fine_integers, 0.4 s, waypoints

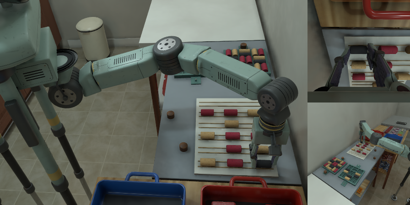R 743 -390 43, 0 1 -100, -93 37 0, 45. Base. Camera 372 -874 795, 12 74 -66, 96 -25 -11
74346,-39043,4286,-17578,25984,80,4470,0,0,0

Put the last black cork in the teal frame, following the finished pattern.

74329,-38971,5400,-17578,25983,76,3968,-9,-6,1
